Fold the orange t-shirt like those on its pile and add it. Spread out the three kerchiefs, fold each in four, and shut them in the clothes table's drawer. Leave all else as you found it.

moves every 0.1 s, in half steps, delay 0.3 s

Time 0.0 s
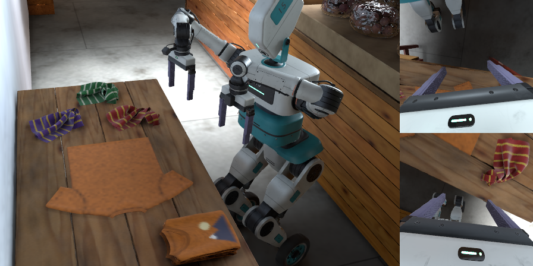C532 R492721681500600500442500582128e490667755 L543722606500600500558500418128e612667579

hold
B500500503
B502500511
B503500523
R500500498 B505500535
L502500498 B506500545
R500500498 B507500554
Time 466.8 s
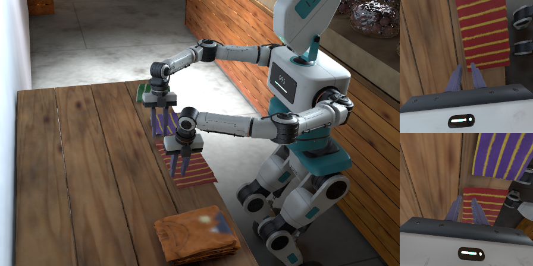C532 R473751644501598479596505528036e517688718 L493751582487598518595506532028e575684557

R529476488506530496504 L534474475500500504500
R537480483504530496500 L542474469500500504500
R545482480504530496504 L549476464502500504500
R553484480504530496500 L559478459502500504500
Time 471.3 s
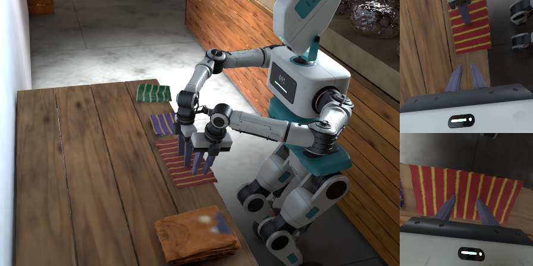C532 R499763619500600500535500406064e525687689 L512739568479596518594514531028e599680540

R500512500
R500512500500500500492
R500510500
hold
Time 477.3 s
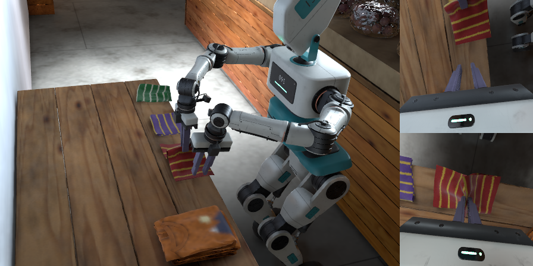C532 R499748619500600500535500406008e526679689 L512739568479596518594514531028e599680540

R507446508500486500500
R513442513500478500500
R518448519500476500500
R520460523502474500500
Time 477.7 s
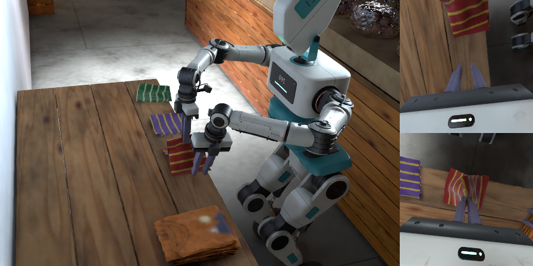C532 R499739619500600500536500407008e527675689 L512739568479596518594514531028e599680540

R520478524502472500500
R520492524500468498500
R520500526500466498500
R520500528502468500500
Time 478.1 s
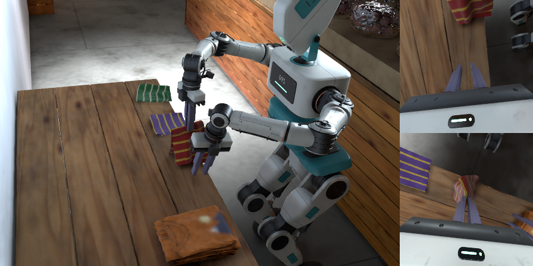C532 R503727624499600500554500416008e526669696 L512739568479596518594514531028e599680540

R522498530502468500500
R523498532500466498500
R521500532500466498500
R521500532500468498500
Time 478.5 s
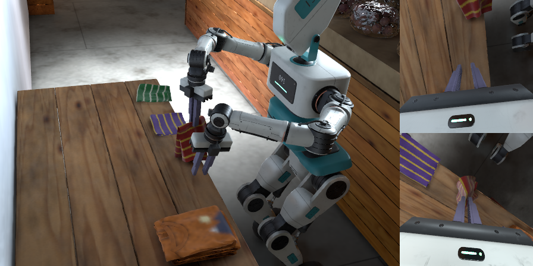C532 R508727630499600500573501432008e524668703 L512739568479596519594514531028e599680540

R520500530502468500500
R520500530502466500500
R518500529500466498500
R518502529500468498500
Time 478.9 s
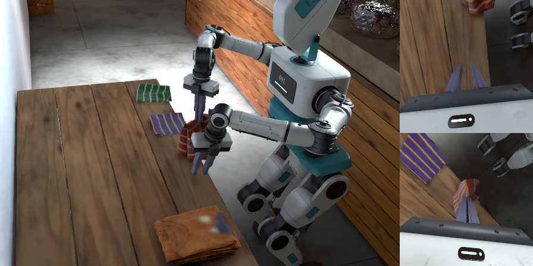C532 R512727636500600500587500450002e522668710 L512739568479596519594514531028e599680540

R518506529502468500500
R518506527502466500500
R516508527500466498500
R516510527500466498500
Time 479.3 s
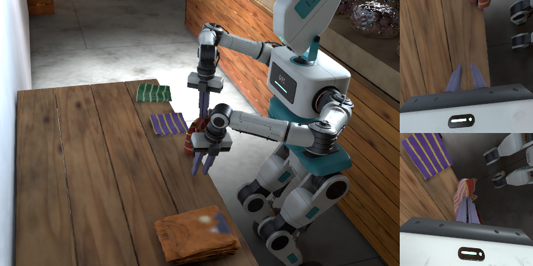C532 R517727643500600500597500477002e521669718 L512739568479596518594514531028e599680540

R516512525500466500500
R516512521502468500500e500504520
R513514515502470498500e499504514
R513516511500474498500
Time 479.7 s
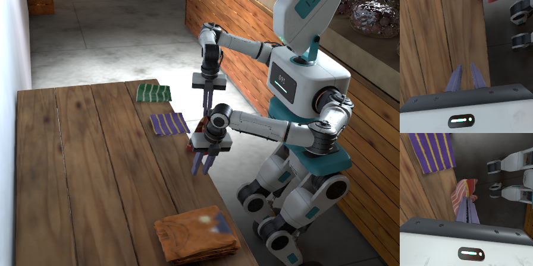C532 R520729648500600500600500500002e520671723 L512739568479596518594514531028e599680540

R513524509500482496500
R511528507502490496500
R510534505502494496500
R510540505502494496500
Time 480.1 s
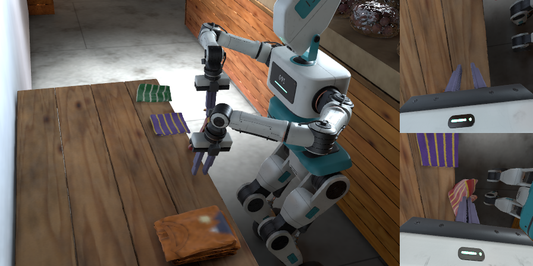C532 R523732652500600500597500524002e520674727 L512739568479596518594514531028e599680540

R510546503502494496500
R508544499502496496500
R504528498500498498500
hold
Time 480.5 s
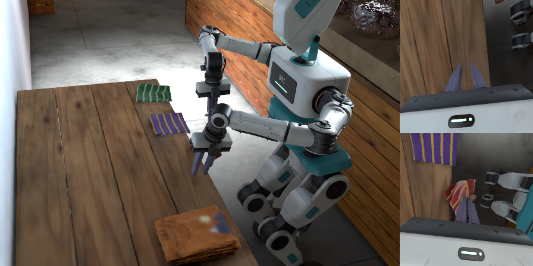C532 R525740654504600501595496530002e519678727 L512739568479596518594514531028e599680540

hold
hold
hold
hold
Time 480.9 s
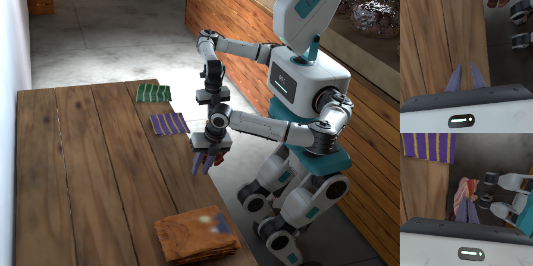C532 R526746653505600502595495531002e518680727 L512739568479596518594514531028e599680540

hold
hold
hold
hold
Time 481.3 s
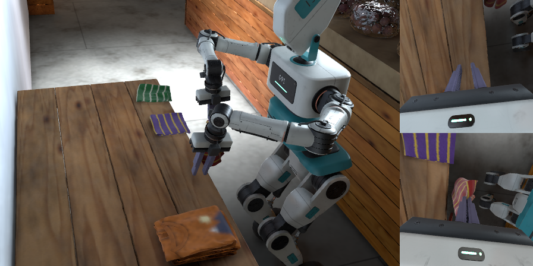C532 R526745653505600502595495531002e518680727 L512739568479596518594514531028e599680540

hold
hold
hold
hold
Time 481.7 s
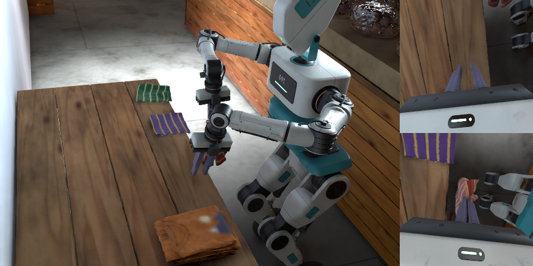C532 R526745653505600502595495531002e518680727 L512739568479596518594514531028e599680540

hold
hold
hold
hold
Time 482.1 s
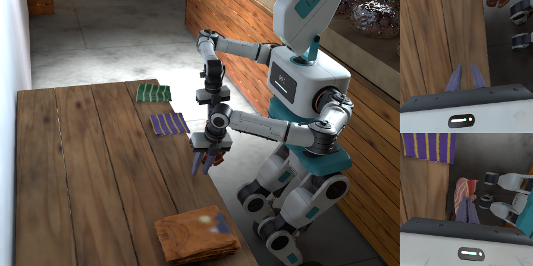C532 R526745653505600502595495531002e518680727 L512739568479596518594514531028e599680540

hold
hold
R504496494500488500500
R507494487500478502500
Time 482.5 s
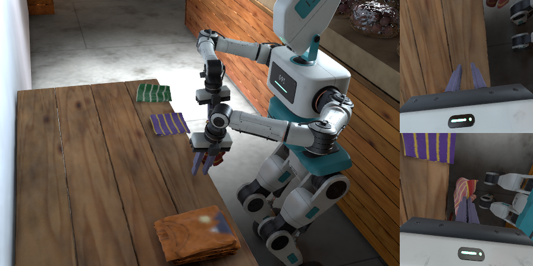C532 R526745653505600502595495531002e518680727 L512739568479596518594514531028e599680540

R507492485498474502500
R505492486498474500500
R507492485498474500500
R507494485500474502500
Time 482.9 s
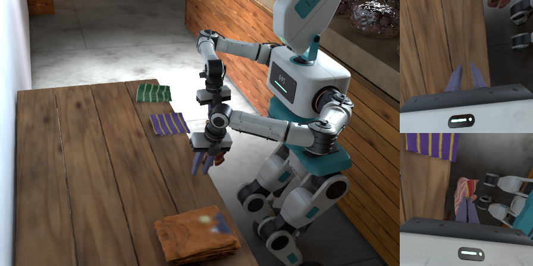C532 R527745652504600502592495539002e518680726 L512739568479596518594514531028e599680540

R507494485500474502500
R507492485498474502500
R505492486498476502500
R505494486498476500500
